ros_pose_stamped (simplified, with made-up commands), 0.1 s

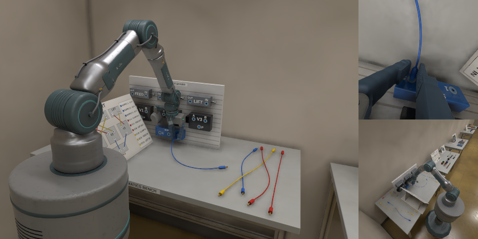R 674 -7 53, 22 2 -97, -7 100 0, 18. Base. Camera -507 -625 593, 85 43 -31, 46 -89 3
pose: {position: {x: 0.6737, y: -0.0069, z: 0.0533}, orientation: {x: -0.037, y: 0.993, z: 0.003, w: 0.113}}
gripper: {position: 0.0182}
base: {forward: 0.0000, left: 0.0000, turn_left: 0.000}

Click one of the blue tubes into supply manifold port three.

pose: {position: {x: 0.6735, y: -0.0070, z: 0.0427}, orientation: {x: -0.032, y: 0.987, z: 0.005, w: 0.160}}
